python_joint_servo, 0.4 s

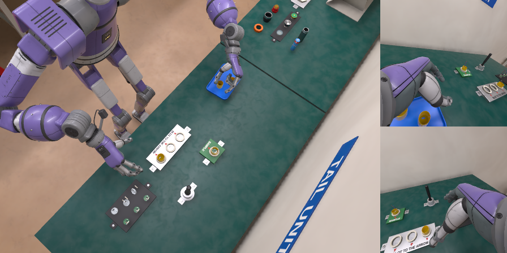R joints 0 60 16 136 40 -57 82, 434 -275 173, 32 52 -79, 85 -52 0, 96, tips 15 -12 123, 21 106 124, 4 106 125, -13 107 122. L joints 42 61 -36 99 104 -34 10, 487 190 97, -9 -76 -64, -99 11 0, 28, tips 15 -17 124, 15 -76 126, 6 -43 74, -10 -40 66. Torso joints 452. Base. Camera 722 -396 1128, -20 32 -93, 78 63 5
right.servo_j([-0.001, 1.039, 0.275, 2.381, 0.691, -0.989, 1.431])
right.gripper.move(0.096)
right.move_thumb(0.015, -0.012, 0.123)
right.move_index(0.021, 0.106, 0.124)
right.move_middle(0.004, 0.106, 0.125)
right.move_ring(-0.013, 0.107, 0.122)
left.servo_j([0.739, 1.062, -0.624, 1.732, 1.823, -0.588, 0.175])
left.gripper.move(0.028)
left.move_thumb(0.015, -0.017, 0.124)
left.move_index(0.015, -0.076, 0.126)
left.move_middle(0.006, -0.043, 0.074)
left.move_ring(-0.010, -0.040, 0.066)
torso.move(0.452)
base.move(0.000, 0.000, 0.000)

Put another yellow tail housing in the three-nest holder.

right.servo_j([0.000, 1.039, 0.274, 2.381, 0.690, -0.990, 1.432])
left.servo_j([0.570, 1.066, -0.433, 1.526, 2.062, -0.657, -0.141])
left.move_index(0.015, -0.077, 0.125)
